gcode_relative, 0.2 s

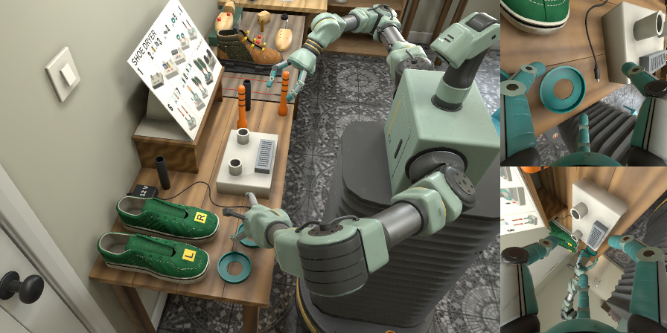R 415 -246 217, 46 58 -67, -89 29 -36, 85, tips 0 -51 147, 44 25 146, -44 25 147. L 451 156 61, 25 -59 -77, 30 -71 64, 124, tips 0 70 147, 61 -35 147, -61 -35 147. Base. Camera 369 772 951, 10 -67 -73, -99 -15 1

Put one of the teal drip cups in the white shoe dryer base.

T1 G91 G1 X0.0 Y0.0 Z0.0 A0.0 B0.0 C0.0 S85.6
T2 G91 G1 X1.9 Y-3.9 Z-12.0 A0.1 B0.1 C0.0 S124.9
